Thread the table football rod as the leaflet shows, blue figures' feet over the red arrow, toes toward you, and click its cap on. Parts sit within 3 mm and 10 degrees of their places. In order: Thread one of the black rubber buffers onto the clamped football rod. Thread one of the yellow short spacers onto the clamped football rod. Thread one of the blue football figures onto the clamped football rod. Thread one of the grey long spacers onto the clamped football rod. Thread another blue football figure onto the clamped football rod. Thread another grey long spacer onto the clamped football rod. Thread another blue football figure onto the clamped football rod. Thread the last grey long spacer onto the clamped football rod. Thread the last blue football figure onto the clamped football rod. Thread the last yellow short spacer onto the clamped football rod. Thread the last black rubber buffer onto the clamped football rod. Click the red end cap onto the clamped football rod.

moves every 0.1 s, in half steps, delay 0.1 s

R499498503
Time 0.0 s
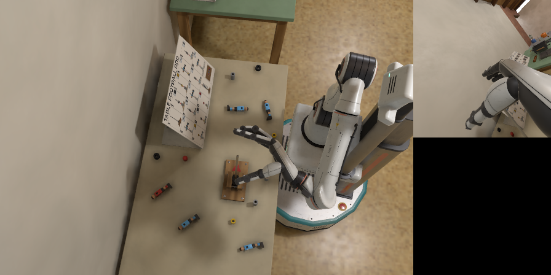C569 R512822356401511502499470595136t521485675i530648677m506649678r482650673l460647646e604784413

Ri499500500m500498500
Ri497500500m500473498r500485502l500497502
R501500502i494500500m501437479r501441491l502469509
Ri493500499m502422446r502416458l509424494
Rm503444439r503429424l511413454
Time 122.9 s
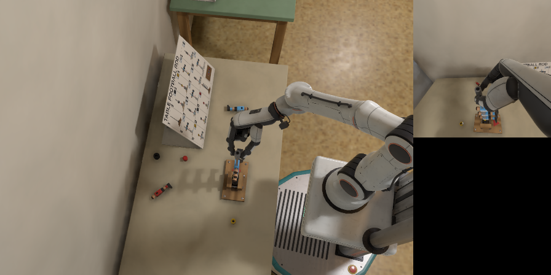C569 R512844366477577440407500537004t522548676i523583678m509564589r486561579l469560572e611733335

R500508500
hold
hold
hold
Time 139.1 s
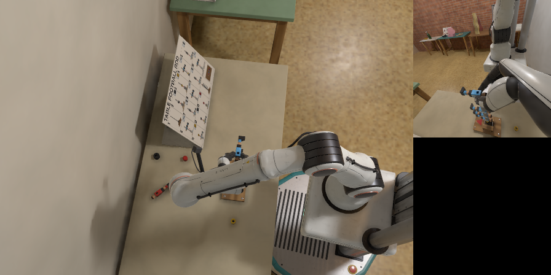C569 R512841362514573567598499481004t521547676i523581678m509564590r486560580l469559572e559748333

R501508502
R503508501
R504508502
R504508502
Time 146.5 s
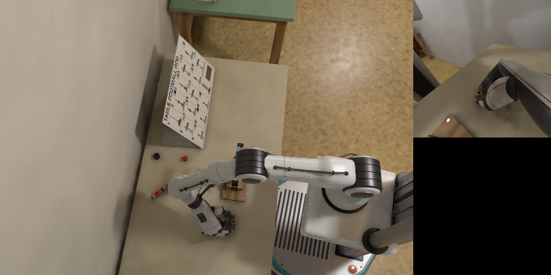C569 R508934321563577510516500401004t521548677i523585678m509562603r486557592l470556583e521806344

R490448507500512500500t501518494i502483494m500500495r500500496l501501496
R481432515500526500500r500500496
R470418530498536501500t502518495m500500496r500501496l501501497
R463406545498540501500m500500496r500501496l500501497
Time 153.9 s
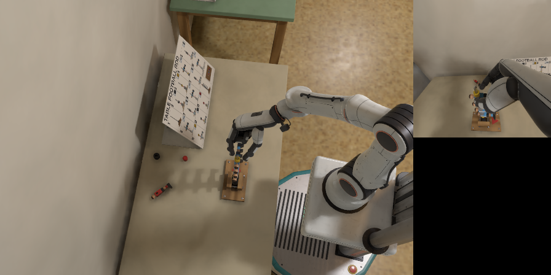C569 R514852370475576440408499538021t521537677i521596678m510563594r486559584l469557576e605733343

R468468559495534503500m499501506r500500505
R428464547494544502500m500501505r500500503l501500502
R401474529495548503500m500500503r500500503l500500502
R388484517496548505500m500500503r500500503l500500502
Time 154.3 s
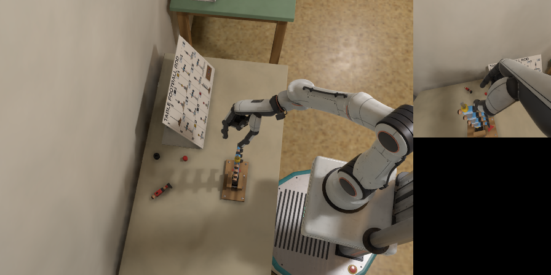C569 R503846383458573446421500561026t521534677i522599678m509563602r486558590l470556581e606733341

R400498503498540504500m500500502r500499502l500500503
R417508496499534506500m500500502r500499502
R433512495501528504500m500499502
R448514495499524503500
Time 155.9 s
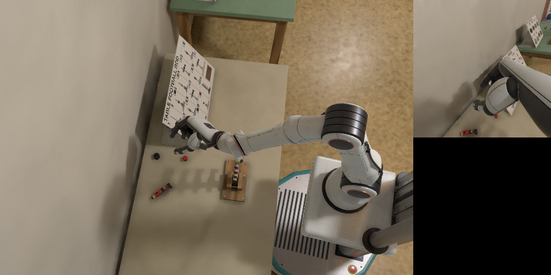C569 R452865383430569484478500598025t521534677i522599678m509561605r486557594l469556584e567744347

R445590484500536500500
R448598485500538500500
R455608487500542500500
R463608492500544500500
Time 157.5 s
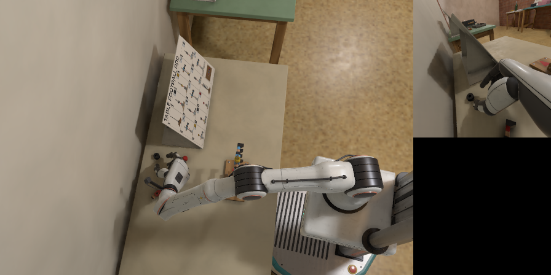C569 R434927386450570551572500569025t521534677i522599678m509561605r486557594l469556584e520815333

hold
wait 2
R503496501
R504496502
hold
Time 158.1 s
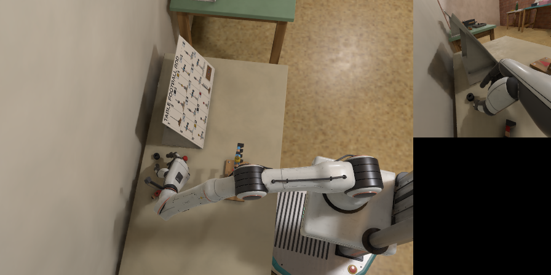C569 R434927386450570551572501570025t521534677i522599678m509561605r486557594l469556584e520815333

hold
R491502511
R479508522
R473516531
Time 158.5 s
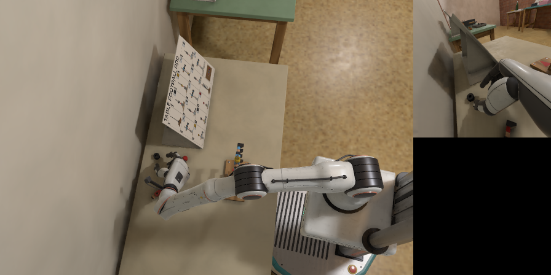C569 R432928388450570551572500570025t521534677i522599678m509561605r486557594l469556584e520818334

R471518532
R476522529
R484524519501498502500
R492522510
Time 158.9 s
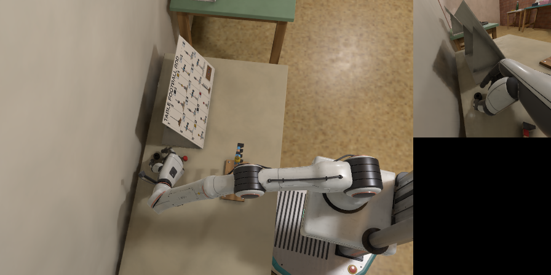C569 R426933394450570551572500570025t521534677i522599678m509561605r486557594l469556584e520831337

R497516507
hold
hold
R502498499
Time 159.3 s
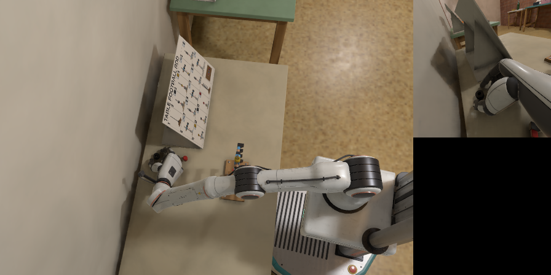C569 R425936395450569551571500570025t521534677i522599678m509561605r486557594l469556584e520834337

hold
hold
hold
R500496500t500506500i499494500
hold
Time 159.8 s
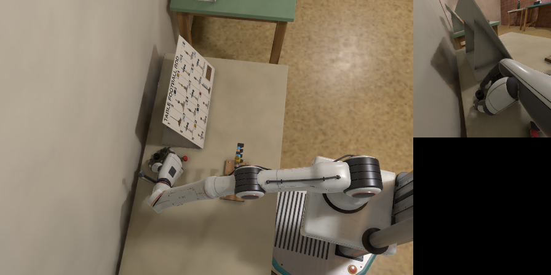C569 R425936395449569551571500570024t521535677i522598679m509561605r486557594l469556584e520834337

R502496499t500506500i500493500
Rt500505500i501493500
Rt500505500i501493500
Rt500505500i501493500
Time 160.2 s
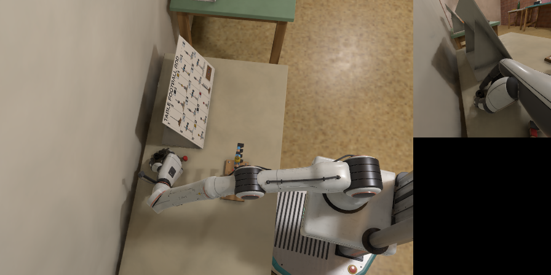C569 R425936394449569551571500570012t521542677i522589679m509561605r486557594l469556584e520834337

Rt500501499i500497499
Rt501507498i501491497m500500499r500500499l501500499
Rt501514496i502485495m500500495r500500496l501501496
Rt502519494i503482494
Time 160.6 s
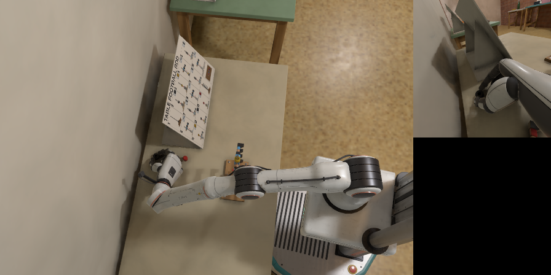C569 R425936394449569551571500570010t521542677i522586678m509562604r486557592l470556583e520834337

Rm500500495r500500496l501501496
Rt501519495m500500495r500500496l501501497
R503496501r500500496l501501497
R503482501m500500496r500501496l500501497
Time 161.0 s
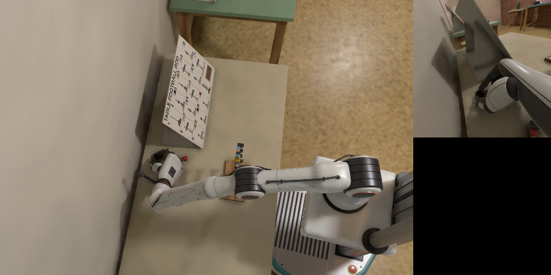C569 R425935394449569551571500570009t521543676i523586678m509562597r486557587l470558578e520834337

R501466502500498500500t502518495m500500496r500501496l500500497
R502458499500490500500m500500496r500501496l500501497
R502458496500482500500m500500496r499501496l500501497
R498450489500470500500m500501496r499501497l500501497
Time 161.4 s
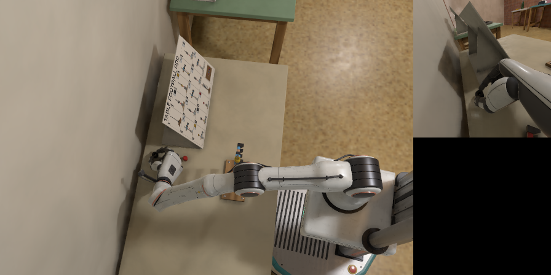C569 R425928394445569547566500575009t522543677i523586678m509562593r486558582l470559574e519820337

R493440483502462499500
R494428480502456499500m500502498r500502498
R492416478500450500500
R498406482500448500500
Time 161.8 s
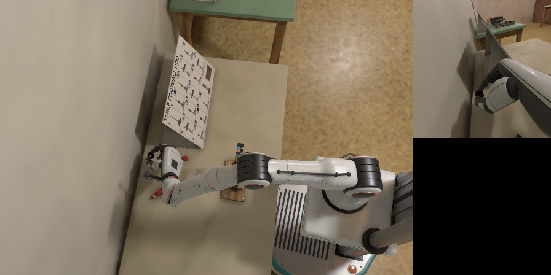C569 R422913388433569527537500593010t522543677i523586678m509564589r486560580l469559572e524794339

R506402488500448500500
R519398492500450500500
R530400494499454498500
R538408496499458498500
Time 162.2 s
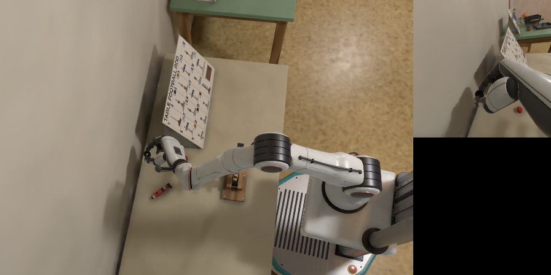C569 R425892384428570501500499600010t522543677i523586678m509564589r486560580l469559572e537769345

R546414500498460501500
R553420500498464501500
R556426500498468501500
R555432499498470501500
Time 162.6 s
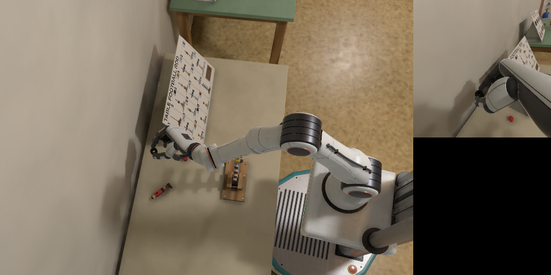C569 R436875382431570481474499596010t522543676i523586678m509564589r486560580l469559572e554752350

R555442499498472501500
R556446500500474500500
R555450499500476500500
R554454497498478501500
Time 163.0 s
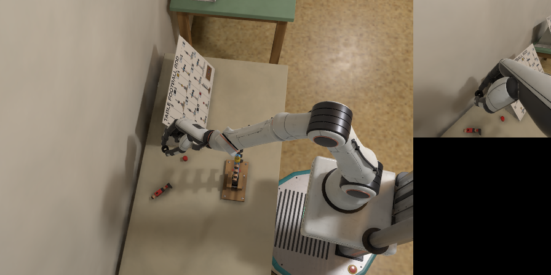C569 R449863380436570469456499590010t522544676i523586678m509564589r486560580l469559572e570742351

R554458497498480501500
R554458497498480501500
R555460496498480501500
R561460494498478501500
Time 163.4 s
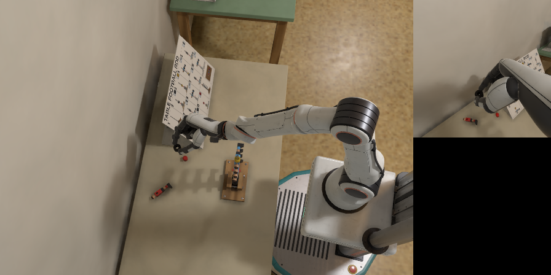C569 R462855378441570460444500583010t522544676i523586678m509564589r486560580l469559572e584737350

R566460493498478501500
R573460493500476500500
R584458491500472500500
R593456487498470501500
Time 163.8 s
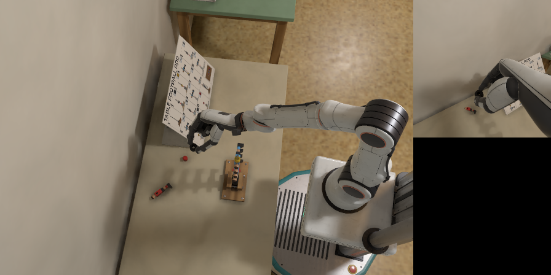C569 R479847375448570451430499572010t522544676i523586678m509564589r486560580l469559572e599733345

R604458485497466499500
R607462482499464498500
R601470481498466497500
R584478481498466497500
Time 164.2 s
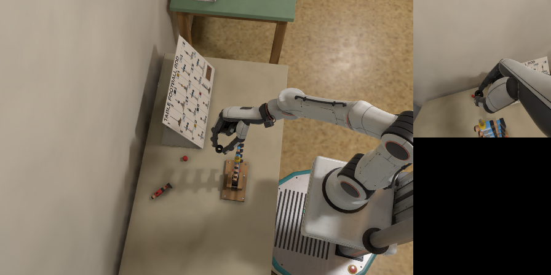C569 R502839370460570440416499554010t522544676i523586678m509564589r486560580l469559572e611733335

R564488483499468498500
R541498486497472499500
R515510490497482499500
R499512496
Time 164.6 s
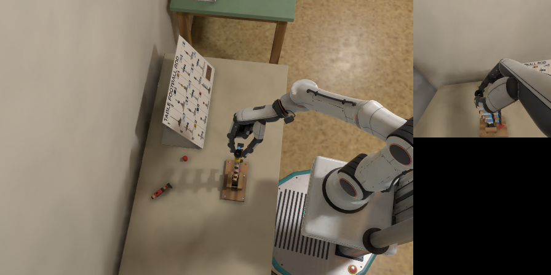C569 R513839366472570434408499539010t522544676i523586678m509564589r486560580l469559572e611733335

Rt502516496i501486496r499501499
R498500501499498498500t502511498i501492498m500500499
Rt502508498i501494498
Ri501492498
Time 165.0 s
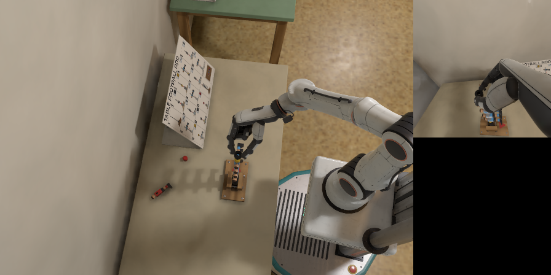C569 R512840366473570433407500537010t522544677i522587678m509564589r485561579l469559572e609733337

hold
Rt500508498
hold
R498500501
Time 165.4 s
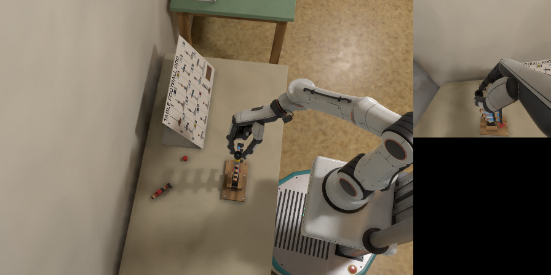C569 R512840366473570433407500537010t522544676i522587678m510564588r485561579l469559572e609733337

hold
hold
R502498499
hold
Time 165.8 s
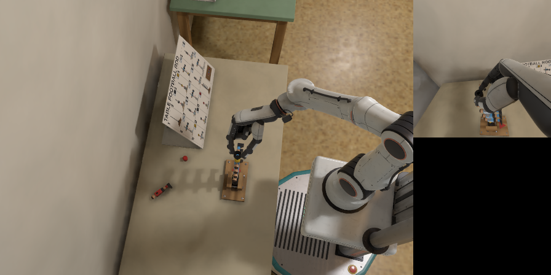C569 R512840366473570433407500537010t522544676i522587678m510564588r485561579l469559572e609733337

R501500502
R500504507
R500506507
R501508502
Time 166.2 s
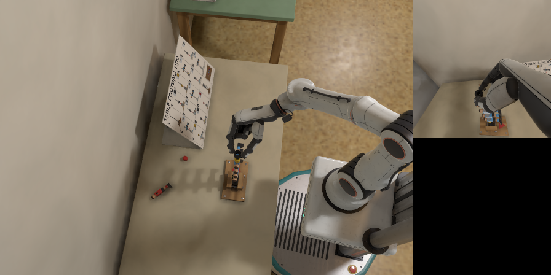C569 R512841367473570433407500537010t522544676i522587678m510564588r485561579l469559572e608733338

R502508499
R500508500
R500508500
R500508500
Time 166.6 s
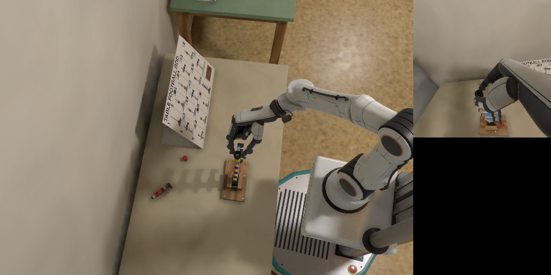C569 R512843367473570433407500537010t522544676i522587678m510564588r485561579l469559572e607733340

R502510499t499507498m500500501
R502510499
R500508500
R500508500
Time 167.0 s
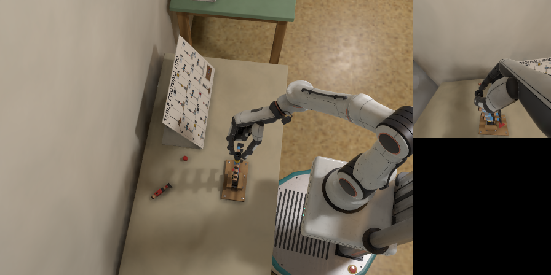C569 R512845367473570433407500537009t521545676i522586678m510564589r485561579l469559572e606733341

hold
Rt501509498i502491497
Rt501511498i502489497
Rt501513497i502487496
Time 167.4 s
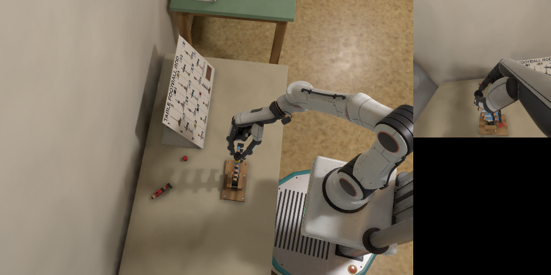C569 R512845367473570433407500537008t521545676i523585678m510564589r485561579l469559572e606733342

R500502500t502515496i502485496
R500508500t502517495i502484495
R499516498
R501520497
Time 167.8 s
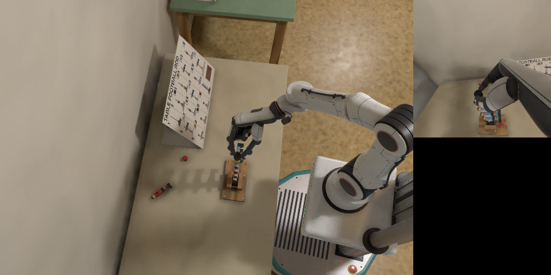C569 R512847367473570433407500537008t521545676i522585678m510564589r485561579l469559572e605733343

R501520497
hold
R499504498
hold
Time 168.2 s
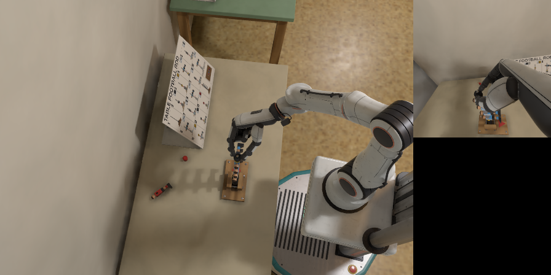C569 R512849367473570433407500537007t521546676i522585678m510564589r485561579l469559572e604733345

hold
Rt501513496i502487496
R500502500501500502500t501505499i501495499
Rt500499500i500501500
Rt500499500i500501500
R501498502t500498500i500502500
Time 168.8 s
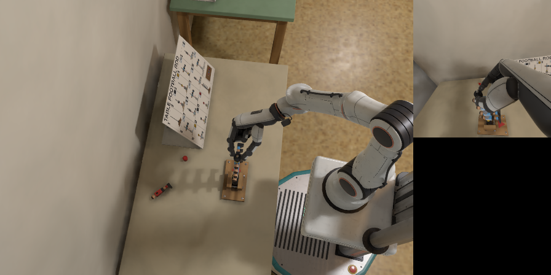C569 R512849367473570434407499537010t521544676i522586678m510564589r485561579l469559572e603733345

R502498503t500498500i499502500
R505494514t500495500i499506500m500499501r500499501l500499501
R509490523500502500500t500494500i499508500m500497505r500498506l501498505
R508488540500510500500t501496500m500496508r500498505l500498504
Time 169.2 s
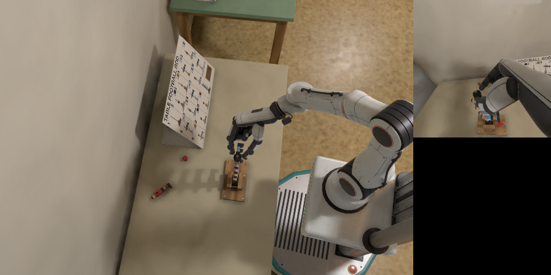C569 R513848370472570434407499538017t521539676i521592678m510563591r486559581l469558574e604733345

R504490555500520500500m499499510r500498509l501498508
R479494568500536500500m499500506r500500506l500499505
R446498573500548500500m500500504r500500505l501500504
R419504566500552500500m500500503r500500503l501500502
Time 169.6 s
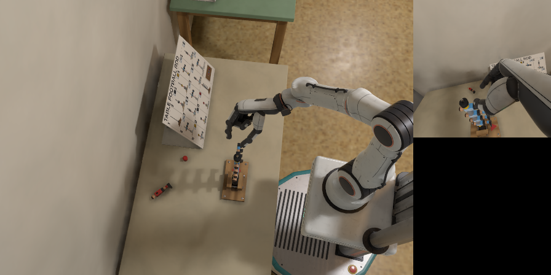C569 R508847385457569442419499559020t522537676i521596678m509561600r486558590l469556581e604733345

R403508557500554500500m500500503r500500503l501500502
R408512539501548502500m500500503l500500502
R422514524503542501500m500501503r500499502l500500502
R436512513503534501500
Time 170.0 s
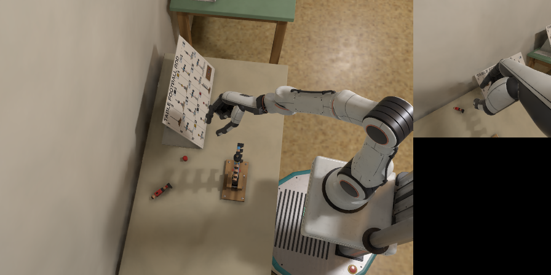C569 R487850396440569459444500583019t522537676i521596678m509560603r486558593l469556584e598734348

R447512505501528502500m499501502r500499501l501499501
R457512501501526502500
R463512499503522501500
R464510498502520499500m500501501
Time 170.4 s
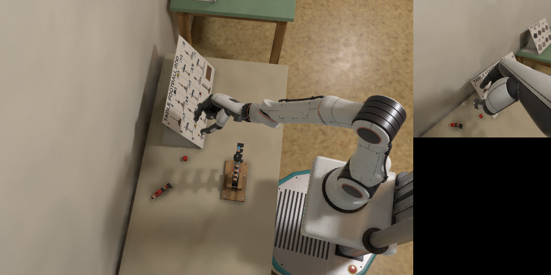C569 R477853398434569471460500592020t522537676i521596678m509561605r486557594l470555585e592735349

R466512497500518500500
R469514494500518500500
R471514496501518502500
R469516494501518502500
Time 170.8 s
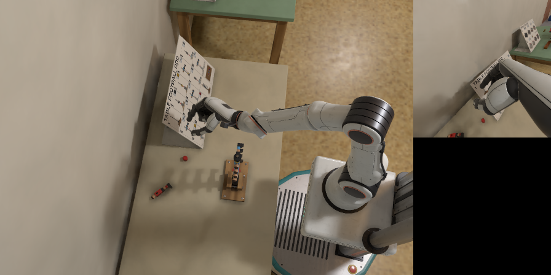C569 R469856398431569480473500596020t522537676i521596678m509562605r486557594l470555585e586736350

R468520493500520500500
R464522491500522500500
R465526488500524500500
R464532486500526500500
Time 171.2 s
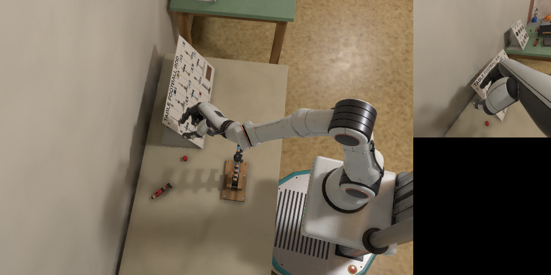C569 R462861397428569491488500599020t522537676i521596678m509562605r486557594l470555585e576740349

R464538483500530500500
R465548478500534500500
R466556472500536500500
R471568469500542500500
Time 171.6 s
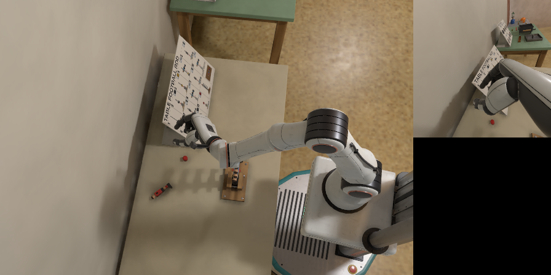C569 R454871393429570509513500599020t522537676i521596678m509562605r486557594l470555585e560748345

R478580464500546500500
R489596459499550498500
R502606457499554498500
R516612460500554500500
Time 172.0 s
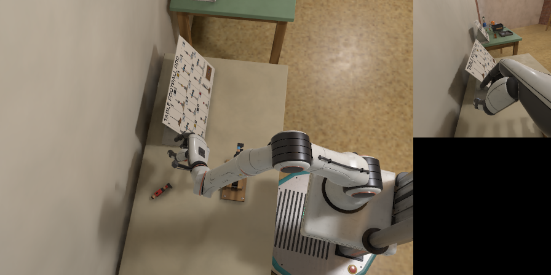C569 R451892386438571534548500588020t522537676i521596678m509562605r486557594l470555585e539766336

R527616462498552501500
R533612470497550499500
R536598478497546499500
R533582485497540499500
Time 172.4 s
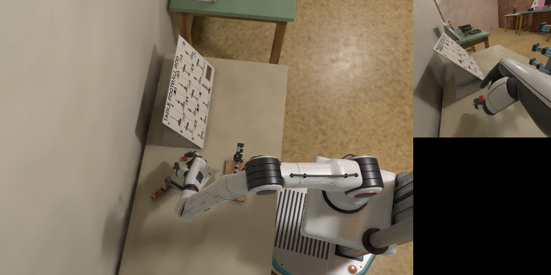C569 R459916380456571555578500563020t522537676i521596678m509562605r486557594l470555585e525791329

R527564493498534501500
R516540501498526501500
R506524505497520499500
R501510504498510501500
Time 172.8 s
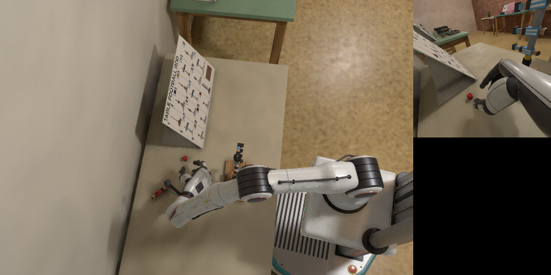C569 R463926379469572562589500545020t522537676i521596678m509562605r486557594l470555585e521805329

hold
hold
hold
hold
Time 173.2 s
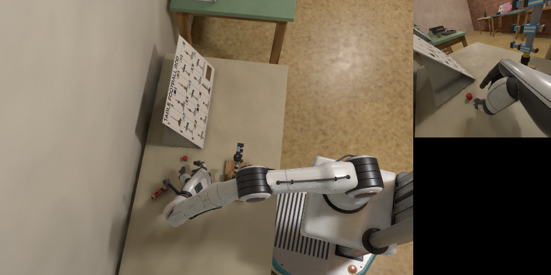C569 R463927379469571563590500544020t522537676i521596678m509562605r486557594l470555585e521806329

hold
R502498503
hold
R504498502
hold
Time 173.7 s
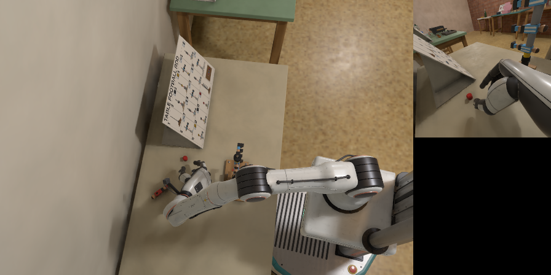C569 R463927380469571563590500544020t522537676i521596678m509562605r486557594l470555585e521805329

hold
R495502513
R488506528
R483514539499500498500
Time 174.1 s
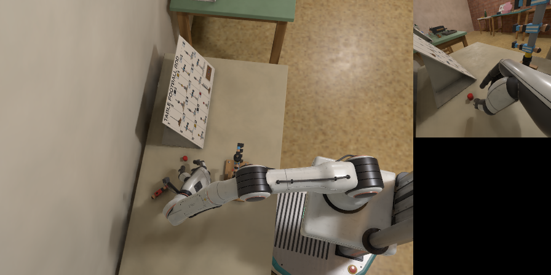C569 R462927383469571563590500544020t522537676i521596678m509562605r486557594l470555585e521807331

R481518542
R486524536
R490526524
R495522513
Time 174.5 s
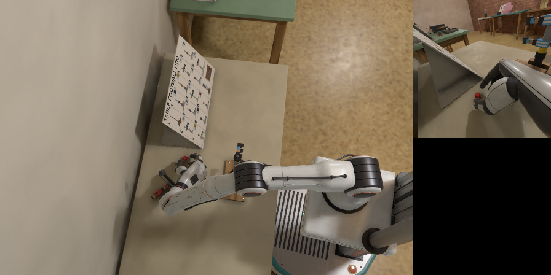C569 R458933390470572562590500544020t522537676i521596678m509562605r486557594l470555585e520815335

R499514506
R501506502
R501502502
hold
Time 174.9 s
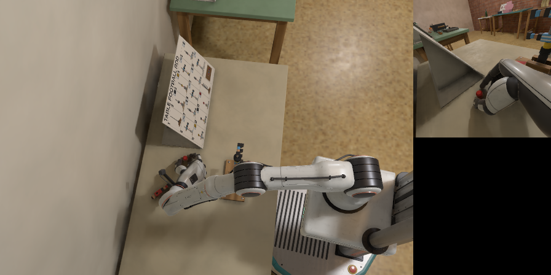C569 R458935391469572562590500544020t522537676i521596678m509562605r486557594l470555585e520817336

hold
R503496501t500502500i500496499
R506496501t499504500i500493499
Ri500494500
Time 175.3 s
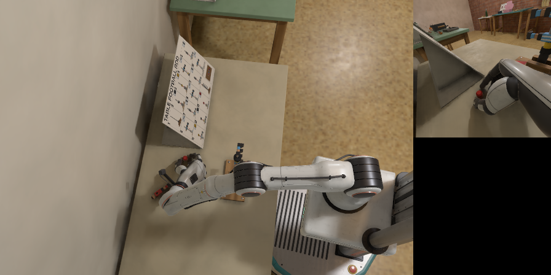C569 R458935391469572562590500544017t522539676i522593678m509562605r486557594l470555585e520817336

Rt500504500
R501500502t500504500i500496500
Ri500494500
Rt500504500
